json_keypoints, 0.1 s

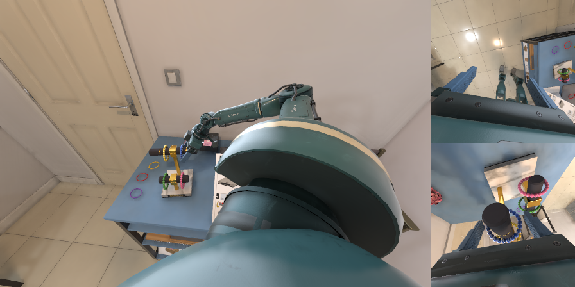R 450 -422 181, 48 33 -81, -56 83 0, 88. L 527 218 500, 0 0 -100, 0 -100 0, 110. Base. Head -59 40. Camera 73 -73 644, 39 -66 -64, -86 -51 0
{"right": {"points": [392.0, -460.9, 279.1, 479.5, -466.6, 181.1, 419.7, -377.2, 181.5]}, "left": {"points": [526.9, 217.8, 620.2, 527.0, 152.8, 500.2, 526.9, 282.8, 500.2]}, "base": [0.0, 0.0, 0.000], "head": [-1.034, 0.691]}

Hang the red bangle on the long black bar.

{"right": {"points": [390.3, -462.0, 282.1, 477.8, -467.6, 184.1, 417.9, -378.3, 184.6]}, "base": [0.0, -0.1, 0.000], "head": [-1.031, 0.691]}
